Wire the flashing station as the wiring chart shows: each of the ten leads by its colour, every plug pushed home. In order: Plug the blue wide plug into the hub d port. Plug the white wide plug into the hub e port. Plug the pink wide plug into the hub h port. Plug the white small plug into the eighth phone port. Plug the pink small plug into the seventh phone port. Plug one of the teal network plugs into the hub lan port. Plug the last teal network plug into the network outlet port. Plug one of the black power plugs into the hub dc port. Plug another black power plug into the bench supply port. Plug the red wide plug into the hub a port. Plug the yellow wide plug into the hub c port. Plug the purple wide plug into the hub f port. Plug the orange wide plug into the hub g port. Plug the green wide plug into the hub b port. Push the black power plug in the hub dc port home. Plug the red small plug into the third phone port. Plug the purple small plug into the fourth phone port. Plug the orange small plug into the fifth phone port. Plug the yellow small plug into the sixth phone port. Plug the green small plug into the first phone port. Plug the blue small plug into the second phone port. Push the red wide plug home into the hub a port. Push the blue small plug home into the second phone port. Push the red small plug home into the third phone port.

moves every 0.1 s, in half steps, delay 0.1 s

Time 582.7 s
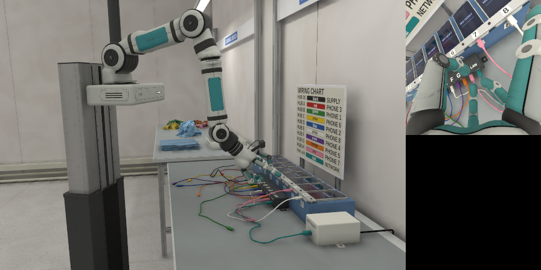C509 R559594576570571510430571490030t500477632i612463629m514518633r487518633l387464629e495449578

R492502523500492500500 B500500500
R484506544500482502500
R478510566500470502500
R476510581498458504500
R475508577498446504500
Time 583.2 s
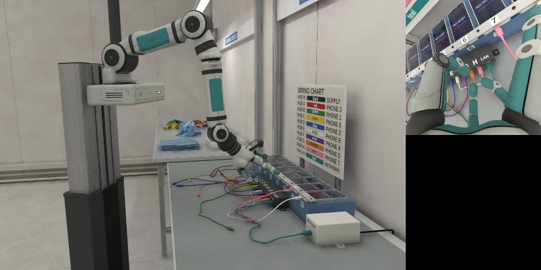C509 R556596588566572521432570478030t500477632i612463629m514518633r487518633l387464629e496450580

R480506564498438504500
R483506554497434506500
R485504550497432506500
R485504548496432504500
R485504550496430504500
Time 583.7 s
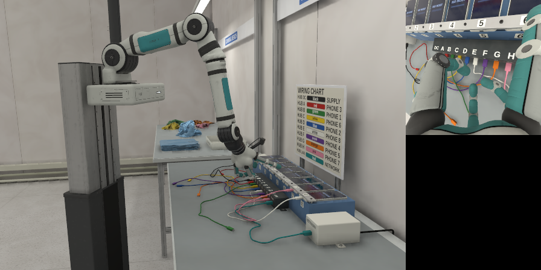C509 R551598607540576552454565440030t500477632i612463629m514518633r487518633l387464629e498452582

R485504554494430505500
R485506554494430503500
R485506554494430501500
R485504554494430501500
R485504554494432501500
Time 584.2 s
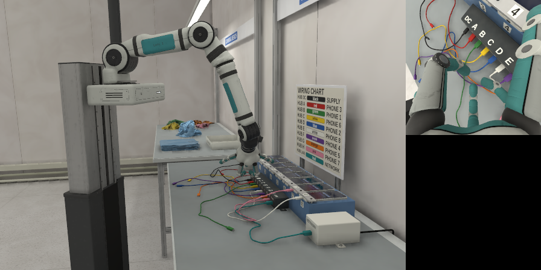C509 R546600622499580560502560420030t500477632i612463629m514518633r487518633l387464629e501458591

R485504556494432499500
R485504556494430497500
R483504556494430497500
R483504556494432497500
R484504558496432496500
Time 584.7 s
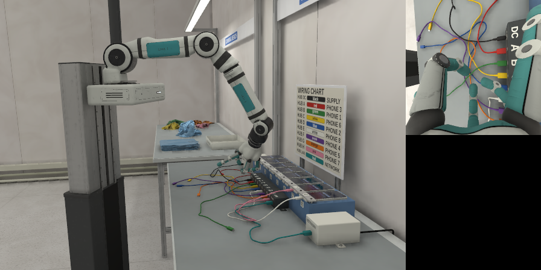C509 R541602637465584542554555436030t500477632i612463629m514518633r487518633l387464629e504465608

R484504558497432494500
R481506556497432494500
R484504558497432494500
R482504558497432494500
R482504558499432494500
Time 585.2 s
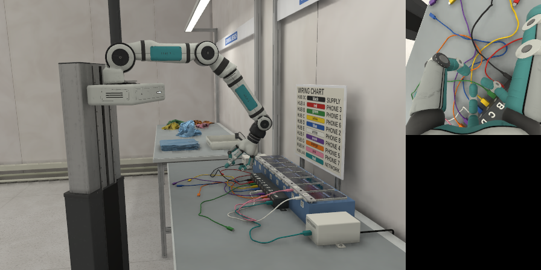C509 R537604655451587506586549488030t500477632i612463629m514518633r487518633l387464629e501473632

R479506556501432492500
R479504556501430492500
R481502556501430494500
R479504556501432494500
R479506556503432494500
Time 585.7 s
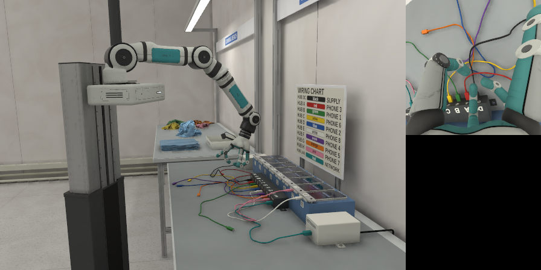C509 R532606670463590477577544546030t500477632i612463629m514518633r487518633l387464629e494475650

R479504556506432495500
R477504554506432495500
R479504554506432495500
R479504556506432495500
R477506556506432497500
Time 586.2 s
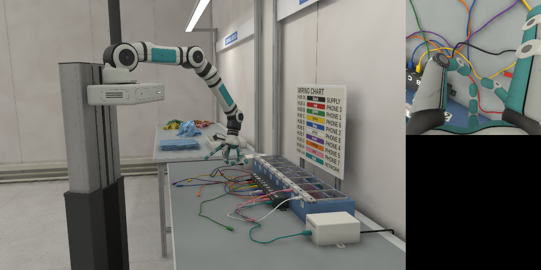C509 R528608686487593464533538587030t500477632i612463629m514518633r487518633l387464629e484473665

R476506561506432499500
R473512571506442499500
R472518583506454499500
R475520575504466500500
R479514556504476500500
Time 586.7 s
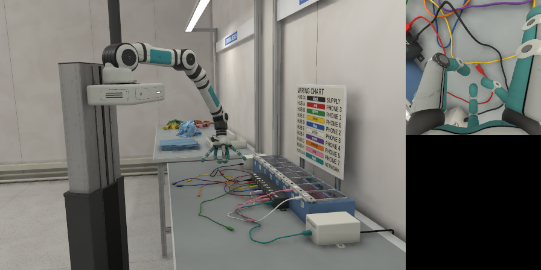C509 R522612704504594466488534593030t500477632i612463629m514518633r487518633l387464629e476475674

R487508531
R495500509502498500500
hold
hold
R498498498
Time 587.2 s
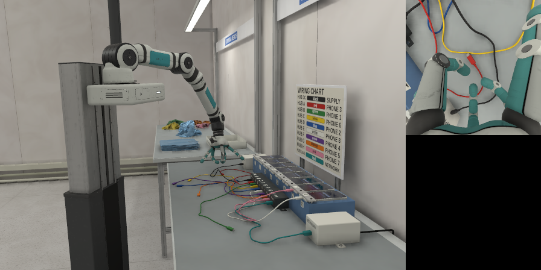C509 R521613710506595468481533593030t500477632i612463629m514518633r487518633l387464629e472479677

hold
R498498498
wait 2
R501514486500498500500
R502530476
R501538474
R502538476
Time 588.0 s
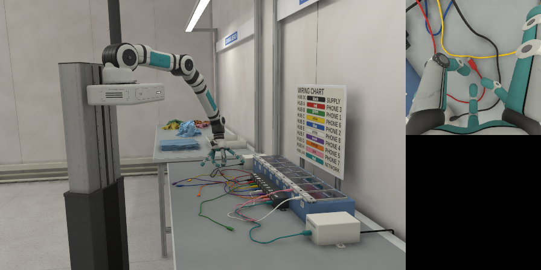C509 R521618707506595468480533592030t500477632i612463629m514518633r487518633l387464629e473481676

R500532482
R497522490
R498518496
R498518496500498498500
R498510498
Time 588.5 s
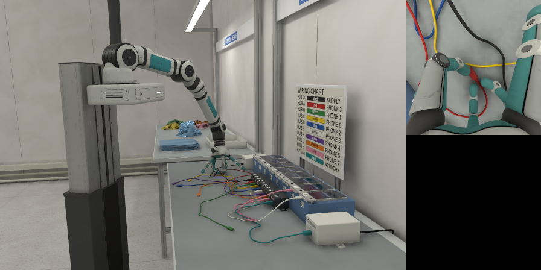C509 R522626704507594468480533592030t500477632i612463629m514518633r487518633l387464629e474489674

R496504496500500500500
hold
Rm500502501r500502501
R498502496t500501501m499500501r501500501
R496502498t500505501m497497501r503497501
R496504500t500508500m495494500r505494500
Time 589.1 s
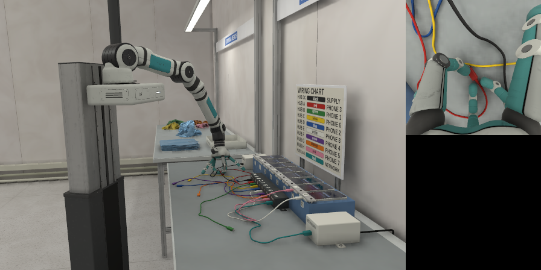C509 R522627705507595469479532592028t500477633i612463629m514517632r487517632l387464629e474490674

Rt500511499m493492500r507493500
R496506496t500505500m495497500r504497500
Rt500505500m496497500r504497500
Rt500501499m498500499r502500499l501500501
Rt500502498i496502504m497499498r503498498l505501504
Ri494502505l506502505
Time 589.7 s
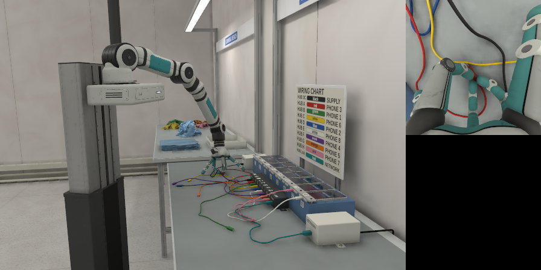C509 R522627706507595469479532592011t500488632i612463629m510510633r491510633l387464629e473491674

Rt500502499i494502505m496498498r503498498l506502505
Ri494502505l506502505
Ri494502505l506502505
Ri494502505l506502504
Ri494502504l506502504
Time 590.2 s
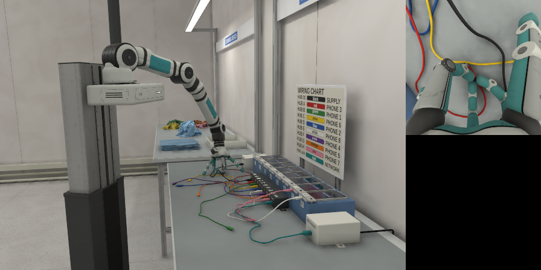C509 R522627706507595469479532592008t500490630i605466636m509509632r491509632l396466636e473491674

Ri497501502l506502504
Rl506502504
Ri498501501l506502503
hold
R497502492
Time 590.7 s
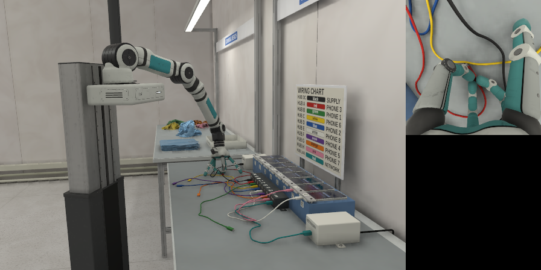C509 R522627706507595469479532592008t500490630i599468640m509509632r491509632l405469642e473491674

R497494492i497501501
R497484492i497501502
R495466494498498498500i497501502
R489450493496494498500t500501500
R485432491496492498500
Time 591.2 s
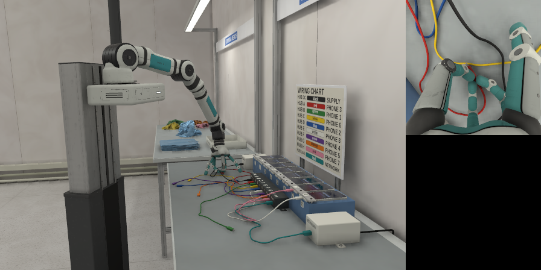C509 R521623704508594467479533592008t500490630i595470643m509509632r491509632l407470643e474482675

R483420488494490499500
R483424488494490499500r504498498
R487440489496494500500
R491466495498496500500
Rm496498498
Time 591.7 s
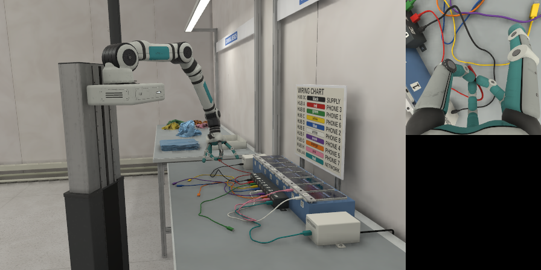C509 R518605702511593465472537589007t500491630i594470643m509509633r491509633l407470643e472464676

R498500498498500500500
hold
hold
B500499500
B503494500
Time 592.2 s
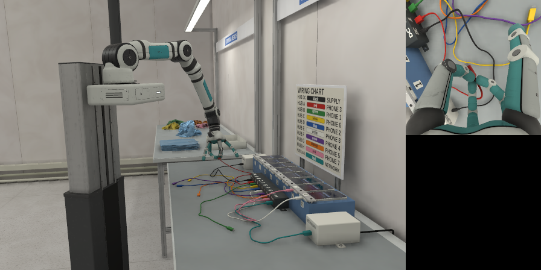C509 R518605702512593464471538588006t500491630i594470643m509509633r491508633l407470643e472464676

B507484500
R499496494 B511472500
B515461500
B519453500
B522447500
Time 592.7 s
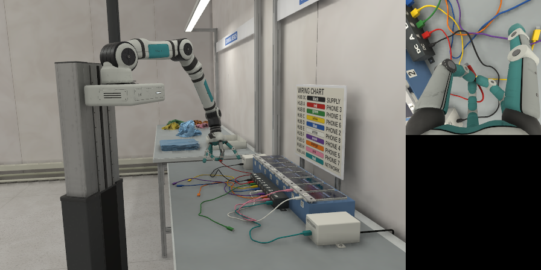C509 R519604687512593464471538588006t500491630i594470643m509509633r491508633l407470643e473464664

B523444500
B524443500
B523444500
B521448500
B519454500
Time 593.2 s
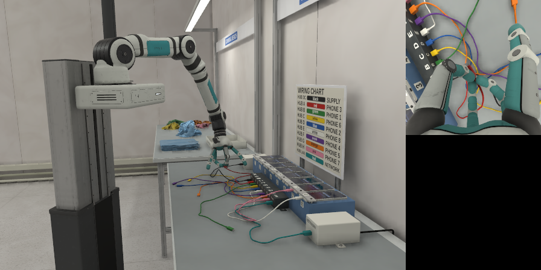C509 R524604653512593464471538588006t500491630i594470643m509509633r491508633l407470643e477464631

B516461500
B512471500
B507483500
hold
hold
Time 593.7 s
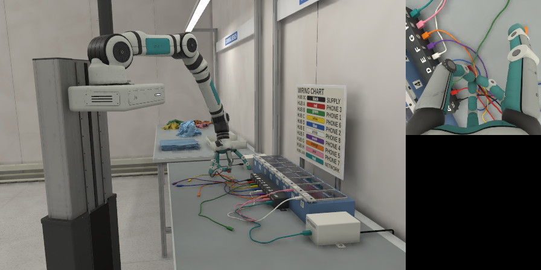C509 R526604635511593464471537588006t500491630i594470643m509509633r491508633l407470643e480465611

hold
hold
hold
hold
hold
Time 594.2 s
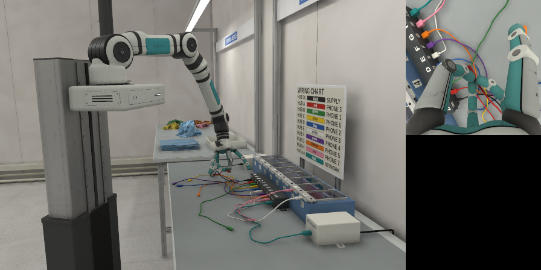C509 R526604636512593464471538588006t500491630i594470643m509509633r491508633l407470643e480464611

hold
R498496500500490500500
R498496502498478498500
R497494506498466498500
R497494508498458498500
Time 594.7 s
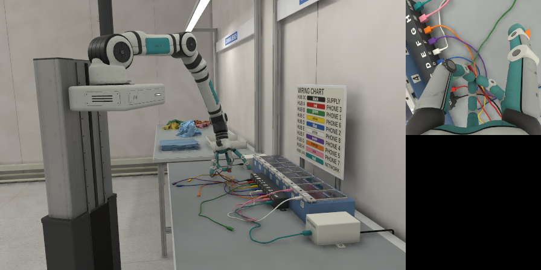C509 R526604637516592465461539584006t500491630i594470643m509509633r491508633l407470643e479464611

R497492508498454498500
R499492508498454496500
R501494508498454496500
R503494510498454496500
R507494513498454496500
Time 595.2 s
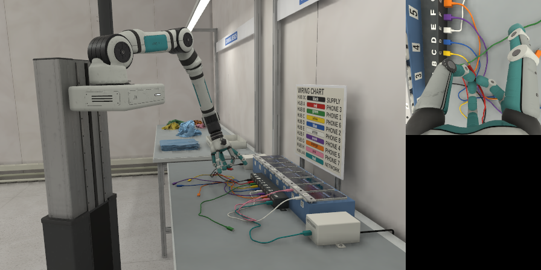C509 R527603640532591473430542558006t500491630i594470643m509509633r491508633l407470643e476459613

R514496517498454496500
R520496518500452496500
R524496520500452496500
R526496520500454496500
R528496519500454496500
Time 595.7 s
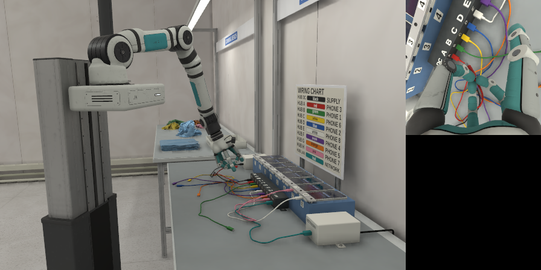C509 R533602646544589489413545521006t500491630i594470643m509509633r491508633l407470643e476457612

R542498522500456496500
R559500524500458496500
R569502523498466498500
R570504519498478498500
R560506514500488498500
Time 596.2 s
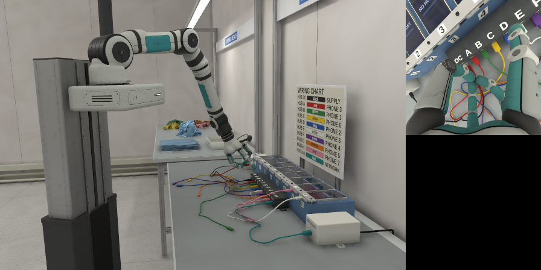C509 R550603654547588505413547485006t500491630i594470643m509509633r491508633l407470643e483463608

R549506509500494500500
R541506508
R535506507
R518502504
hold
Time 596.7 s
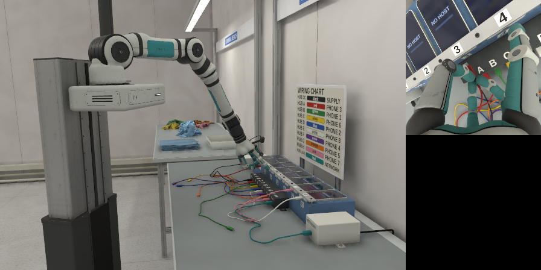C509 R561605656546588506413547483006t500491630i594470643m509509633r491508633l407470643e486470606

R498496498
hold
Ri500500499
R498498498t500499501i505498497m497499498l495498497
R500498498t500498502i512496492m498500499r502501499l489497494
Rt500496503i517494488m499501500r502502500l483495489
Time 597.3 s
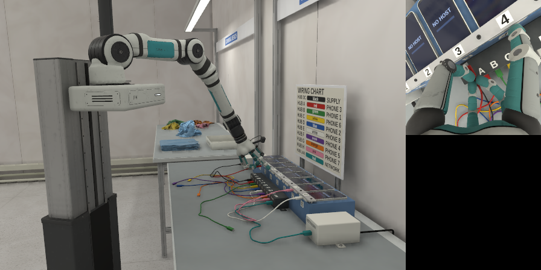C509 R561605656546588507413547483006t500491630i594470643m509509633r491508633l406469642e487471606

R500498496500498500500i512496491
Rt500497502i509497492m498501500l490497492
Rt500498501l495498495
R500498498t500499500i503499497m497500499r503501499
R504500498
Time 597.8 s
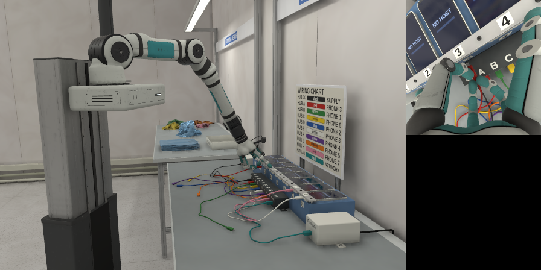C509 R562606656546588507413547482011t500487633i611464631m509510634r491510633l388464630e487471605

R504500498t500501500m497500498
R504500500
Rm496499498r504500498
hold
Rm496499497r504499498
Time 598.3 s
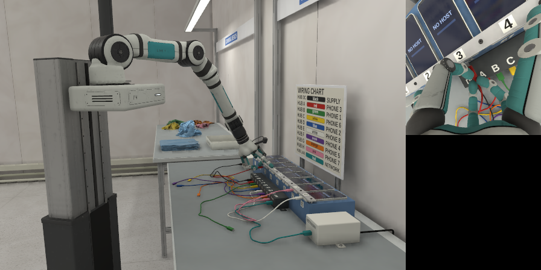C509 R564606656546588507413547482011t500488633i612464629m509511634r491511633l387463629e487473605

Rr505499498
Rm495498497
hold
Rt500499500
R500498498m494498496r506499497
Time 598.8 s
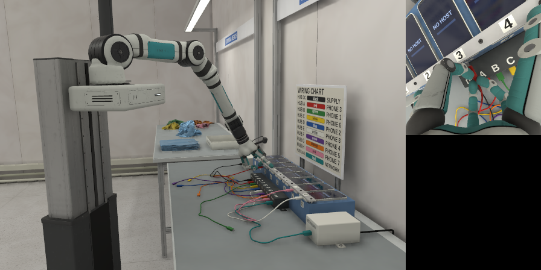C509 R564606656546588507413547482011t500488633i612464629m509511633r491511633l387463629e487473605

R502498500502498500500
R504498500
R504498500m493497496r506498497
R502498500
R502496500
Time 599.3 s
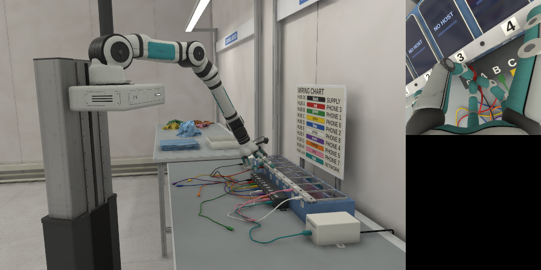C509 R565607657546588508413547482011t500487633i612464629m509511633r492510633l387463629e488474604

R504496500
R504496500r507498496
Rm493496495
Rt500501500
hold
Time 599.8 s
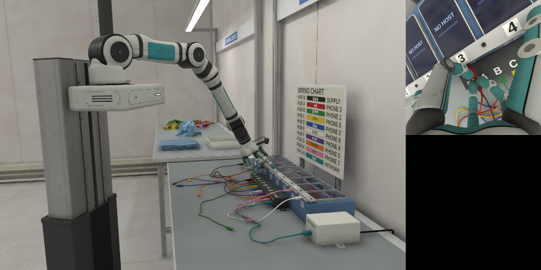C509 R565607657546589508413546482011t500487633i612464629m508511634r491511634l387463629e488475604

Rm492495494r508497495
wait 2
R500494498
R498494498m492494493r509497494
hold
R500496500r509497494
R502494500t500499500
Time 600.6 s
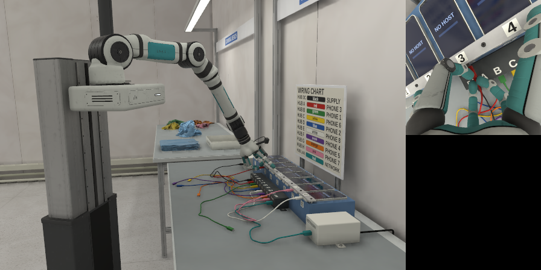C509 R565607657546588508413547482010t500488632i612464629m508511633r491511633l387463629e488474604

R504494500m491494493r510496494
R506494499
R508494499500500498500m491494492
R510492499m491493492
R508492499502500498500r511496493
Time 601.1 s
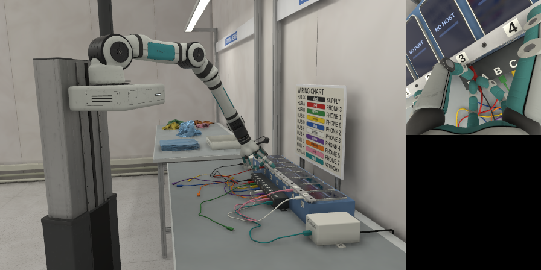C509 R566607657546588508413547481011t500487633i612464629m508511633r491511633l387463629e488475604

R506494499
hold
hold
R508494499501504494500t500499500m491493491
R508492499503506492500m492494491r510497493
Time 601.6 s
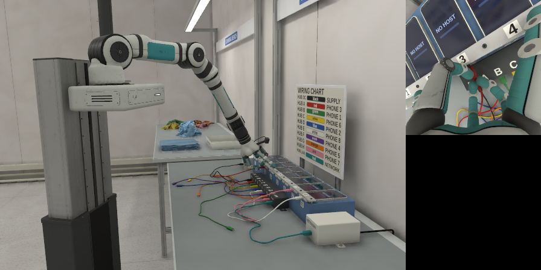C509 R566606657546588508414547482011t500487633i612464629m508511633r491511633l387463629e488475604

R510492499505506489500
R512492499505504487500
R512492501505502487500r509496493
R516492502503502490500
R516492500
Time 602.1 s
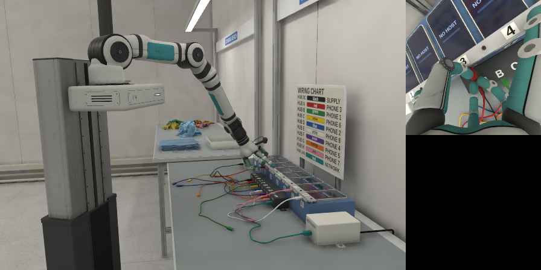C509 R567606657554584509418555487013t500486633i612464629m509512632r493512632l387463629e487475605

R518488502502500496500m491492493
R520490502
R522492502m490490492
R522494502m490489492r508493494
R520496502m490488492r508492494
